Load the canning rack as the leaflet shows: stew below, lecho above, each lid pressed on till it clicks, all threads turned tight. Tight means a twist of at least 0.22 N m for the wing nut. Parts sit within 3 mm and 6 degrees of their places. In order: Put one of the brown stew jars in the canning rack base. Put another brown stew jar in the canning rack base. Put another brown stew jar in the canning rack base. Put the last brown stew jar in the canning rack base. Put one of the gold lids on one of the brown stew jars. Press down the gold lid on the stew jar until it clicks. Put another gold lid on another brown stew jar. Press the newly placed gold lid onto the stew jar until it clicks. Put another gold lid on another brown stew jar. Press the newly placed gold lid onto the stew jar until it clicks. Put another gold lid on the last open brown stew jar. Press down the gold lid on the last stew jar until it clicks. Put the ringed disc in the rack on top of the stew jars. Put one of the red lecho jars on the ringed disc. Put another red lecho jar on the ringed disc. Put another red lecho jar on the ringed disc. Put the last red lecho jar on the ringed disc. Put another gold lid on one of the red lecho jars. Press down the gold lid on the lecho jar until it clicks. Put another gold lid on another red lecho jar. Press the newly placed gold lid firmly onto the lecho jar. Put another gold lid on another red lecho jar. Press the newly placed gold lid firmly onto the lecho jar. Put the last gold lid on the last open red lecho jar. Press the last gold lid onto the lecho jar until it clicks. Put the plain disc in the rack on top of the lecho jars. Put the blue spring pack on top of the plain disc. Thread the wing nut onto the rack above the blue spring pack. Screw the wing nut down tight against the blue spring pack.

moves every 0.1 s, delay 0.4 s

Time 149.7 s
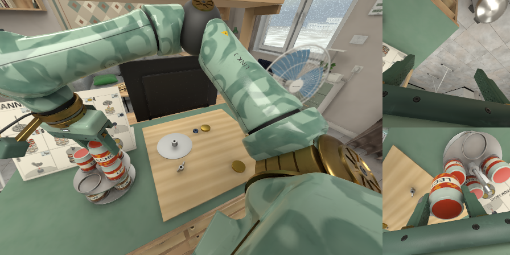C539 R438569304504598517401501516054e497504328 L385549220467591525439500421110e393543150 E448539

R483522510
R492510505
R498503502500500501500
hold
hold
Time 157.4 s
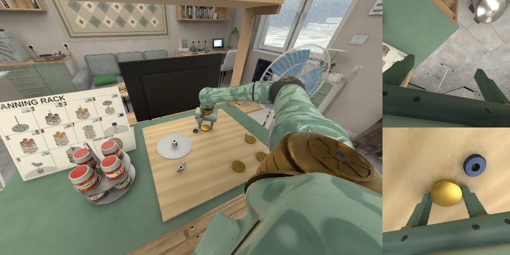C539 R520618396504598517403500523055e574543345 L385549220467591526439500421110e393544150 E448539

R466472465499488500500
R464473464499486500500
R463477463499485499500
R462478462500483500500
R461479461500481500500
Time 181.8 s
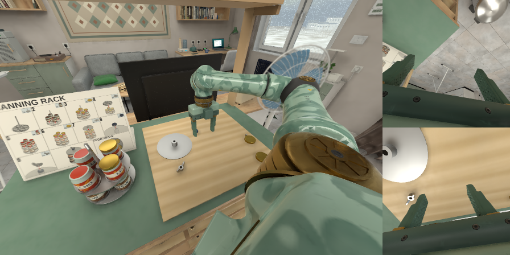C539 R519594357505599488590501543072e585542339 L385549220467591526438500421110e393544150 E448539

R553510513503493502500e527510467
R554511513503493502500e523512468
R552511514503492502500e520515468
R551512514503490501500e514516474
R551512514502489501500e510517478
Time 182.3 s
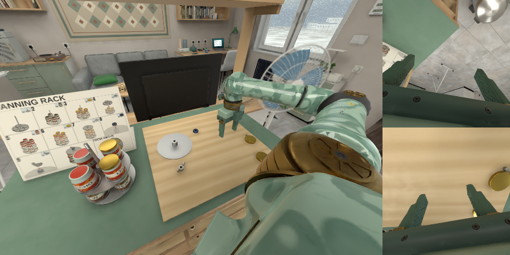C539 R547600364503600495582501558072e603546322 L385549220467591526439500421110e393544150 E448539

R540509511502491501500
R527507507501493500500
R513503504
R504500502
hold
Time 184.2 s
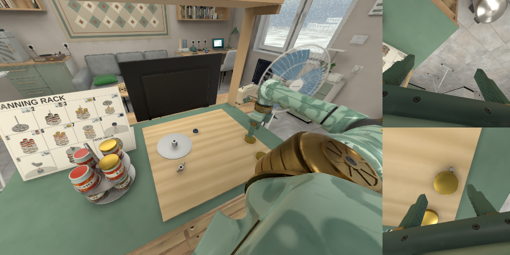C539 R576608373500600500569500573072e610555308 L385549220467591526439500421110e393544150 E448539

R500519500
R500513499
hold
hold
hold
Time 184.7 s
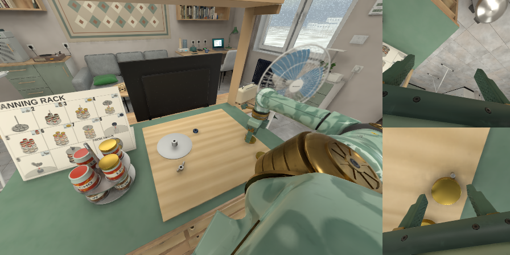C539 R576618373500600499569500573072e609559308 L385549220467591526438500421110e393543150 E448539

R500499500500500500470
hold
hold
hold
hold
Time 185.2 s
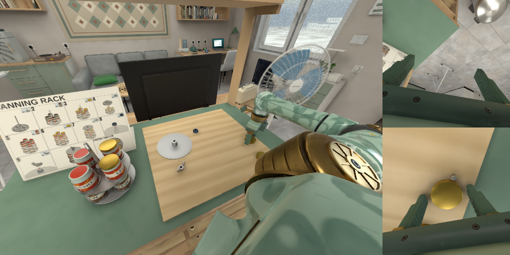C539 R576619373500600500569500573068e609559308 L385548220467591526439500421110e393543150 E448539

hold
R500492500
R498483499
R486477494500499500500e501494501
R473473490
R462472486500498500500
R455473483
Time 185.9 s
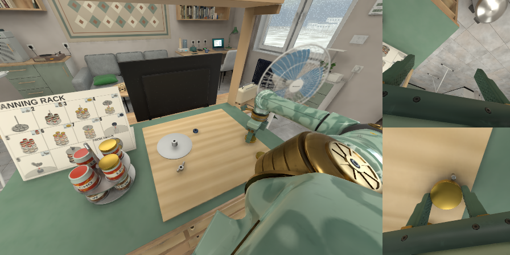C539 R576616373500600500569500573055e609557308 L385548220467591526439500421110e393543150 E448539

R452474482499498500500e492485519
R451475482499498501500e488487522
R450476482500498501500e485487525
R449477482e481487528
R448477483499499500500e474486533
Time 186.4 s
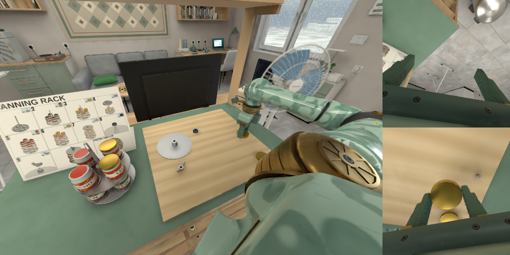C539 R556602365501600500566499575055e607551314 L385549220467591526439500421110e393544150 E448539

R448478484499499500500e470488535
R447480485e465490534
R448481486500499501500
R447481487
R446482487
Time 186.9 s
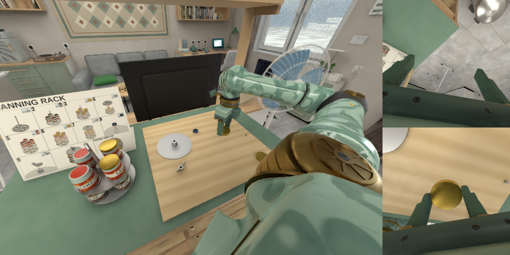C539 R526589355501600500565499576055e596544330 L385549220467591526439500421110e393544150 E448539

R447483487
R446483488
R446484489500501501500
R445485489
R445486489
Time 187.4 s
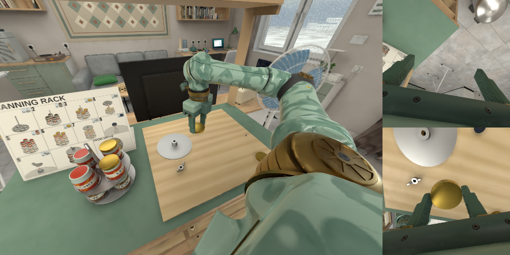C539 R500580349501600500564499577055e571538347 L385549220467591526439500421110e393544150 E448539

R446487489
R446487489
R446488489
R445490488
R445492488
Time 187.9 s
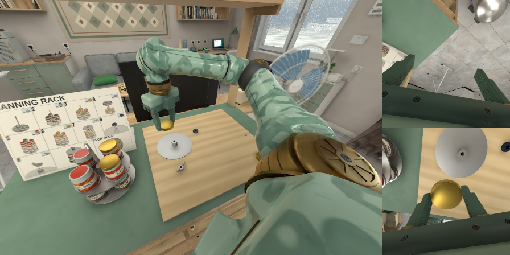C539 R471572343501600500565500576055e541531352 L385549220467591525439500421110e393544150 E448539

R445495488500498501500e449493482
R444498487500497501500
R446503485501497501500
R447507482501495502500
R451513478501492502500
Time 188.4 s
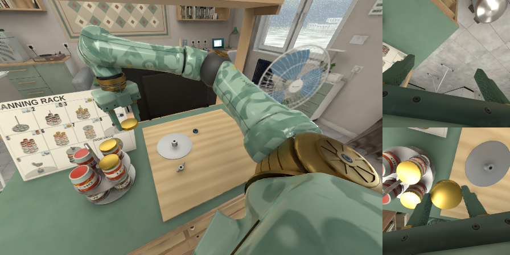C539 R441567336501600499564500577055e511525346 L385549220467591525439500421110e393544150 E448539

R457517475501490501500
R470517477501490501500
R483514483500491501500
R494507492
R499502498
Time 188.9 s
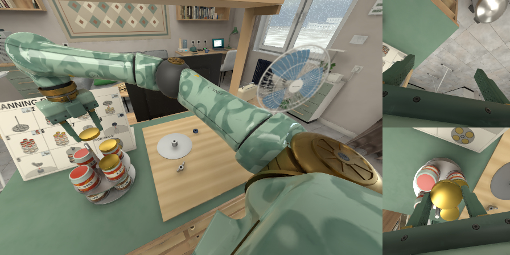C539 R415572325501600500554500584055e485529329 L385549220467591525439500421110e393544150 E448539

hold
hold
hold
hold
hold
R502500500
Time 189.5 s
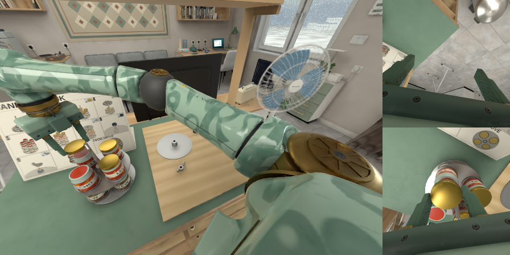C539 R410576320500600500548500588055e481532325 L385549220467591526439500421110e393544150 E448539

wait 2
R500499500
R500499500
R500503500
R500509500
R500514500
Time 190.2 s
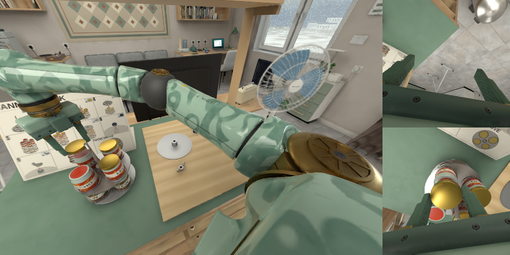C539 R410576320500600500548500588055e482532326 L385549220467591526439500421110e393544150 E448539

R501515500
R501514499
R501513499
R500509500500500500511
hold
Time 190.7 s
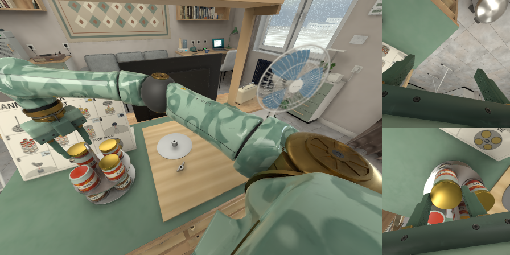C539 R410581320500600500548500588055e482535326 L385549220467591526439500421110e393544150 E448539

hold
hold
R501497499
R501493499
R500489500
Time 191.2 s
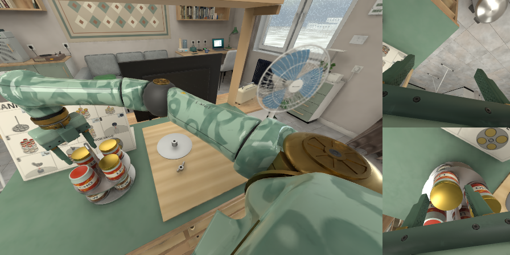C539 R410585320501600499548500588066e482538327 L385549220467591526439500421110e393544150 E448539

R500488500
R501491500
R501495500
hold
hold
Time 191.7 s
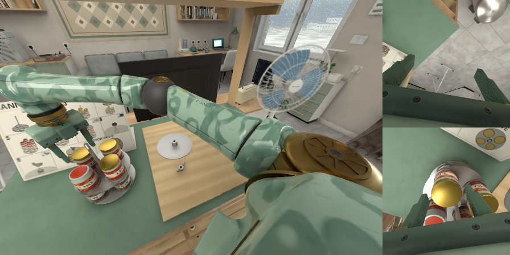C539 R410582320501600499548500588066e481536326 L385549220467591526439500421110e393544150 E448539

R500500499500500500463
hold
hold
R501499500
R501501500
R501504500
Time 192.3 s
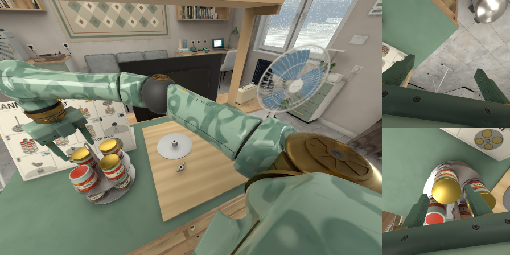C539 R410581320501600500548500588039e481535326 L385549220467591526439500421110e393544150 E448539

R501506500
R501506500
R501504500
hold
hold
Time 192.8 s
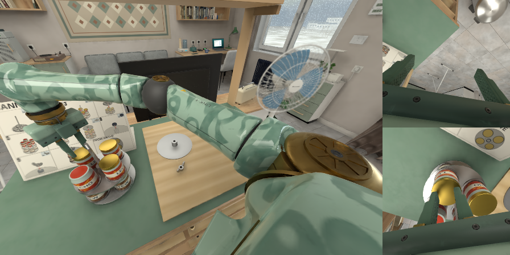C539 R410582320501600499548500588029e482536327 L385549220467591526439500421110e393544150 E448539

R501506500
R501509500
R501511500
R501513500
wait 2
R501514500
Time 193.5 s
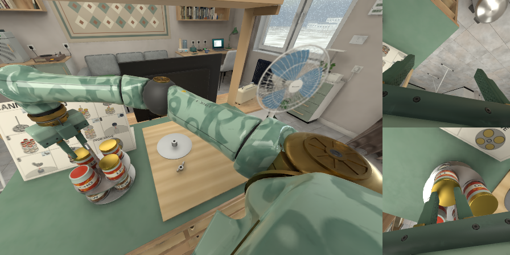C539 R410583320500600500548500588029e481537327 L385549220467591526439500421110e393544151 E448539

hold
R501515500
R501516500
hold
hold
R501511500
R501505500
R500500500
R500496500500500500537e500493499
R500495500
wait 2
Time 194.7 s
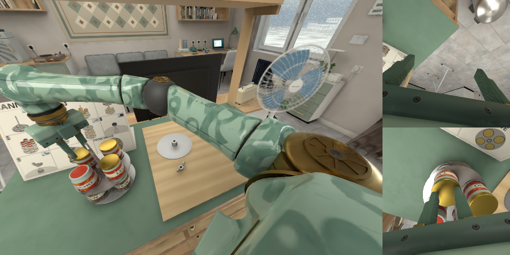C539 R410582320500600499548500588029e482537327 L385549220467591526438500421110e393544150 E448539

hold
R501503500
R501506499
R501508500
R500508500
R500505500
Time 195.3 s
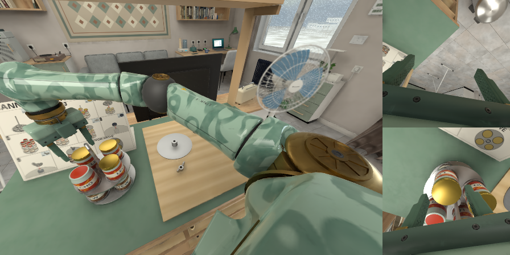C539 R410582320500600500548500588066e482535327 L385549220467591526439500421110e393544150 E448539

hold
hold
R501500499500500500477
hold
hold
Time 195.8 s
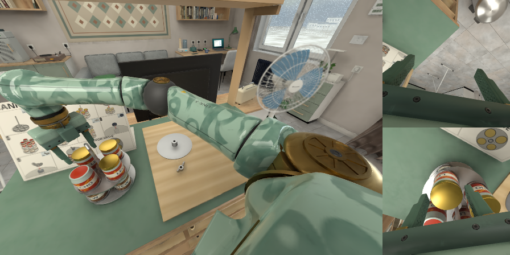C539 R410585320500600500548500588066e482537327 L385549220467591526439500421110e393544150 E448539

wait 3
R500497500
R500495500
hold
R501497500
hold
hold
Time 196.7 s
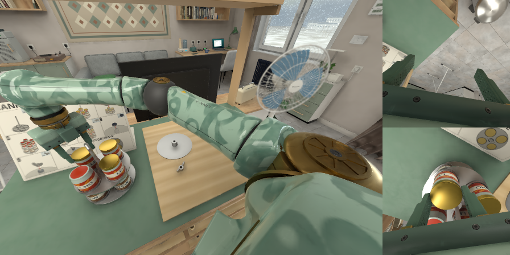C539 R410585320500600500548500588055e482537327 L385549220467591526439500421110e393544150 E448539

R501502500
R501504500500500500511
R500503499
hold
R501500499
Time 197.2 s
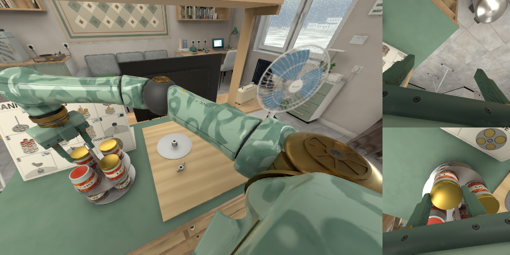C539 R410584320500600500548500588055e482537327 L385549220467591526439500421110e393544150 E448539

R501500500
hold
hold
hold
hold
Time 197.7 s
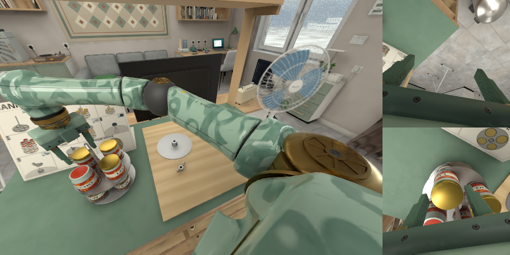C539 R410585320500600500548500588066e482537327 L385549220467591526439500421110e393544150 E448539

R501492500
R503483503500500499507
R510477515499499498500
R518476527498498497500
R528480534498497495500
R536487534498496495500
R544496526498496495500
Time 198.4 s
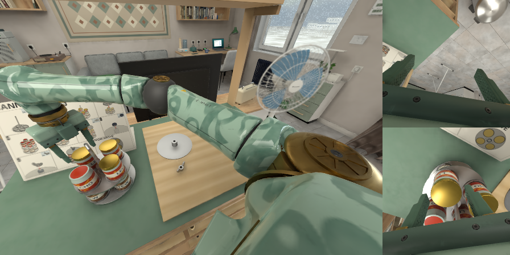C539 R411581321501600499547500588073e483534328 L385549220467591526439500421110e393544150 E448539

R551502519498497496500
R555506513498497496500
R556509509498497496500
R556511506498497496500
R556512504499497497500
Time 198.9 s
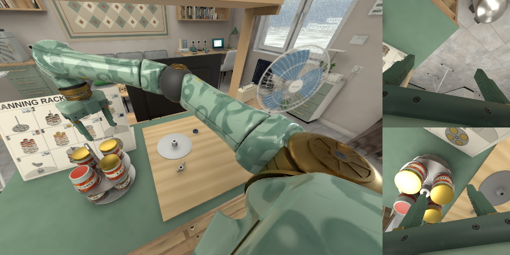C539 R429574337508600496542500591073e498532340 L385549220467591526438500421110e393544150 E448539

R555513503499498497500
R555514503498498497500
R556514502498497496500
R556514501
R555514500499498497500
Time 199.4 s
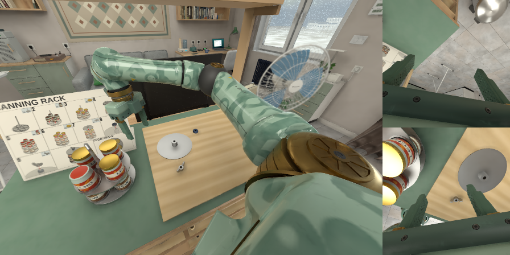C539 R458579341513599495537500593073e525535351 L385549220467591526438500421110e393544150 E448539

R555514501499497497500
R555513501499497497500
R556513501499498497500
R556513500499498497500
R556513500499497496500
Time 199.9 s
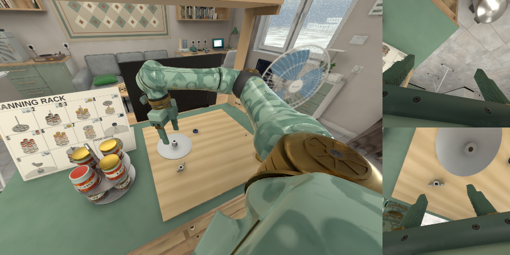C539 R487587343517598494533500594073e552540352 L385549220467591526438500421110e393544150 E448539

R556512500499497496500
R556512501499498497500
R556511500499498497500
R556510500499497496500e543501466
R556509500499497496500e538504463
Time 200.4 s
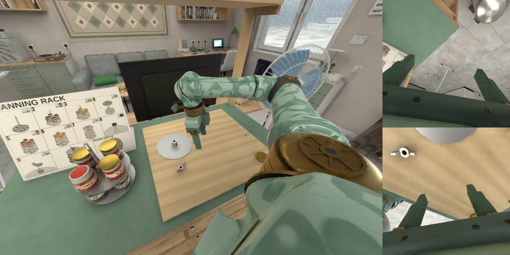C539 R516594343522597494528500596073e579542343 L385549220467591526438500421110e393544150 E448539

R555509499499498497500
R556509499499498497500
R556510498500498496500e529506456
R555510497500499496500e525510455
R552510497500500497500e519513457
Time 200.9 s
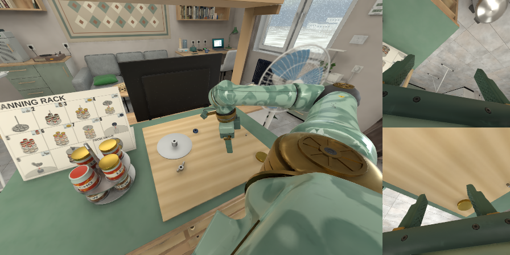C539 R546599344528596493524500597073e602542323 L385549220467591526438500421110e393543150 E448539

R541509497500501498500
R528506498500501498500
R514503499
R505501500
hold
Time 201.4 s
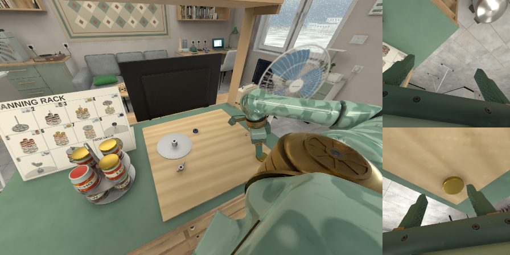C539 R574604343532594493522500598073e614547300 L385548220467591526438500421110e393543150 E448539

hold
R501507502
R501514504
R502520505
R503523504e498516500
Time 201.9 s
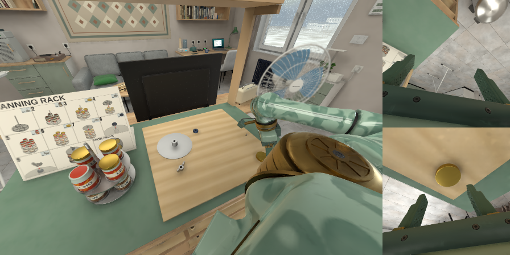C539 R580606342533594492523500597073e615548298 L385548220467591526439500421110e393543150 E448539

R504521501e499517496
R503516499e499513496
R501509499
hold
hold
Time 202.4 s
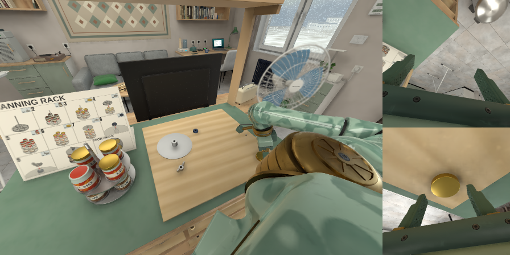C539 R581616344534594492523500597073e614555298 L385549220467591526439500421110e393544150 E448539

R500499500500500500470
hold
hold
hold
hold
hold
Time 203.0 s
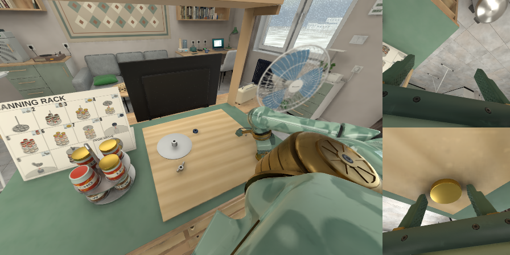C539 R581619344534594492523500597073e614556298 L385549220467591526439500421110e393544150 E448539

hold
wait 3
R501491500
R498481500
R487476502500499500500
R473475505500498500500e493481526
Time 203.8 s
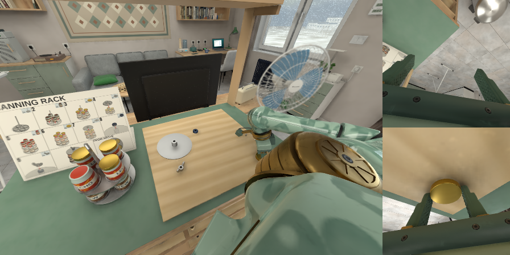C539 R581619344534594492523500597054e614556298 L385549220467591526439500421110e393544150 E448539

R459479508499497500500e486484539
R450483509499496500500e478485548
R446485509500495500500e472486550
R445486507500495500500e466491549
R445487504500494501500
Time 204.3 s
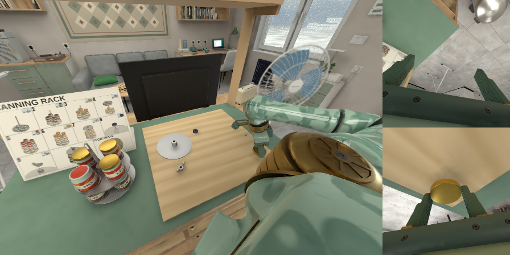C539 R570607346534594493520500598054e611548308 L385549220467591526439500421110e393544150 E448539

R445487500500492501500
R446486495500491501500
R446486492500490500500
R446486489500489500500
R447486486500489501500
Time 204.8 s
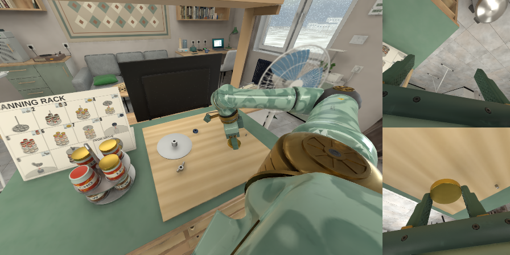C539 R541600349534594497509500600054e592543333 L385549220467591526439500421110e393544150 E448539

R448485484500488501500
R449485482499487500500e445486518
R449485480499487500500e442480513
R450486479500487501500e443477507
R449486478500486501500
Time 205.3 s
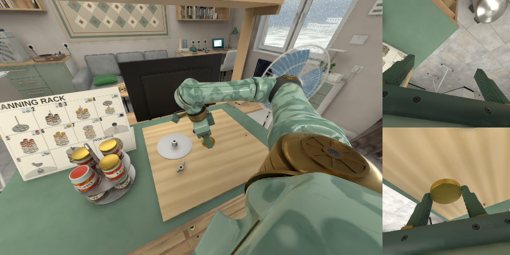C539 R512592342534594504488500599054e566541349 L385549220467591526439500421110e393544150 E448539

R450485478500486501500
R451486477499485501500e446480492
R451487477499484501500
R450486476500482501500
R452487476500481501500
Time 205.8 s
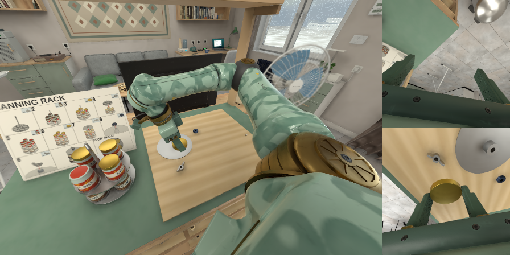C539 R485585331533594513464500593054e534530352 L385549220467591525439500421110e393544150 E448539

R456488477500481501500
R460490478500481501500
R465492479500480501500e469495481
R468494480500480501500e473497482
R464495481500481501500e471503480
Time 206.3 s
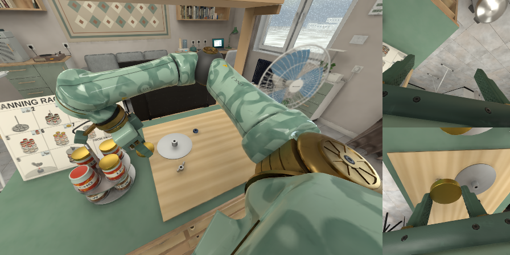C539 R457577317526594523433500574054e507524343 L385549220467591525439500421110e393543150 E448539

R457497481499483501500
R450498485500489501500
R448500490
R457502495
R470502498500500501500
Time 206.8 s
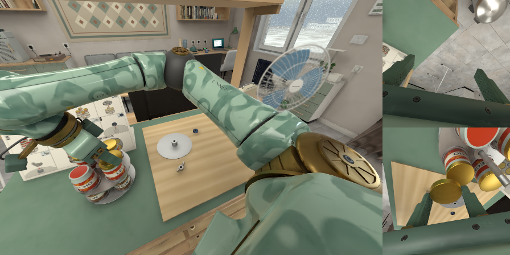C539 R439574307518594529414501550054e489524332 L385549220467591525439500421110e393543150 E448539

R485501501
hold
hold
hold
R501506501
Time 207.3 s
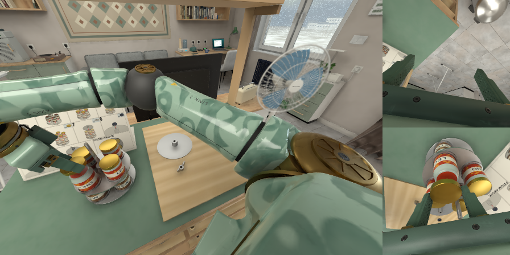C539 R420575303517594530412501547054e476528318 L385549220467591526439500421110e393543150 E448539

R501512501
R501515501
R501514501
R501512500
R501511499500500500511
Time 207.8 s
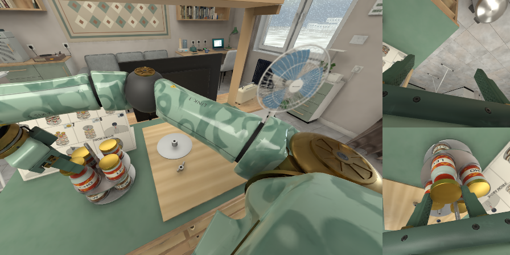C539 R420578303516594530412500547054e476531319 L385549220467591526439500421110e393544150 E448539

hold
R500502500
hold
R501499500
R501495500
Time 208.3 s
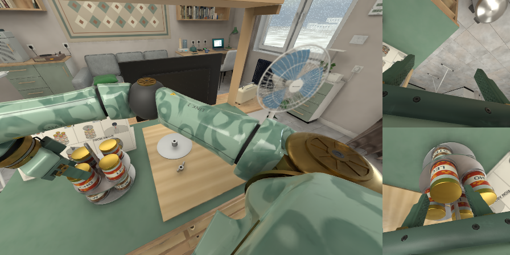C539 R420584304516594530412500547065e476535319 L385549220467591526439500421110e393544150 E448539

R501491500
R500489499
R500490500
R501494500
hold
hold
